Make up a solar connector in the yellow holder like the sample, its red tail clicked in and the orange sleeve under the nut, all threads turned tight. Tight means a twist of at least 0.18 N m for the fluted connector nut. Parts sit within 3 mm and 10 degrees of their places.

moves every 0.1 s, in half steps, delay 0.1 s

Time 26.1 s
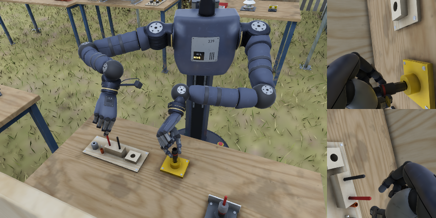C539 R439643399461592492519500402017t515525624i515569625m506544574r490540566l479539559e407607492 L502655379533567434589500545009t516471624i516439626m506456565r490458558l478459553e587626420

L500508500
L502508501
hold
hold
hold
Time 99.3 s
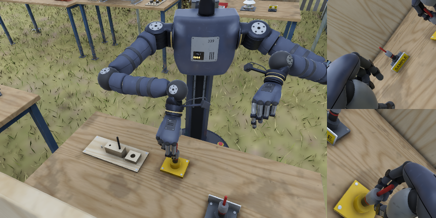C539 R502654379499600499470499405013t510533623i523567626m505554621r490543556l478542551e439615443 L573630388496593464564530570028t515483625i515424625m506457574r490460566l479461559e662621449

R509496498500492500500t502494500i500505500m500508501r500500501l500500501
R507494498t503485501i500512500m501519503r500498504l500499504
R507486496502496499500t502485501i500512500m501523503r500499503l501497504
R502476499i501507500m501525502r500498506l500499504 L500500500
R498456501t501495500m500510501
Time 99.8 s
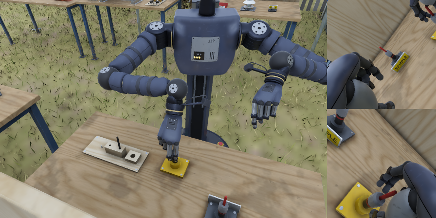C539 R503653379500600500474500403040t514519624i523578626m506571624r490541559l478540554e439614443 L574630388495593464564531570028t515483625i515424625m506457574r490460566l479461559e662621449

R497438503498500499500t501498500m500501500r500500504l500500502
R498420506492500500500m500496500r500500502
R499414518485500500500r500500502l500500502e486464504
R497420543476500497500r500500502l500500502e471470519
R494434563468500497500r500500502e457482531
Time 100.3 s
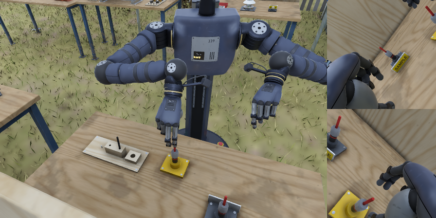C539 R502633381500600492474492404051t515514624i524580626m506580625r490540565l478540557e438607443 L574630388495593464564531570028t515483625i515424625m506457574r490460566l479461559e662621449

R491454570468500497500
R493474565471500498500l501500501 L500498500
R496488547480498498500
R498498529490498499500
R498500512496500499500l500499501
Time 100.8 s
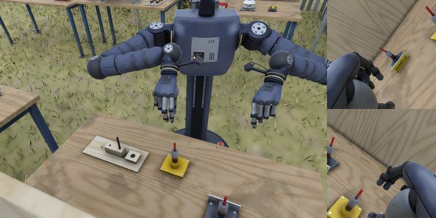C539 R501624396504594467474469409050t515514624i524580626m506580625r490541566l479540559e429606451 L574629388495593464564531570028t515483625i515424625m506457574r490460566l479461559e662621448

hold
hold
hold
hold
hold
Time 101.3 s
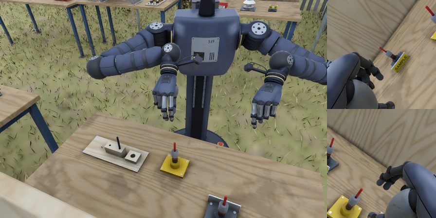C539 R501624397504594466474468409050t515514624i524580626m506580625r490540566l478539560e428606452 L574629388495593464564531570028t515483625i515424625m506457574r490460566l479461559e662621449

hold
hold
hold
hold
hold
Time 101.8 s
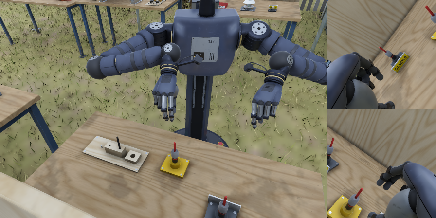C539 R501624397504594466474468409050t515514624i524580626m506580625r490541566l478539560e428606452 L574629388495593464564531570028t515483625i515424625m506457574r490460566l479461559e662621449

done
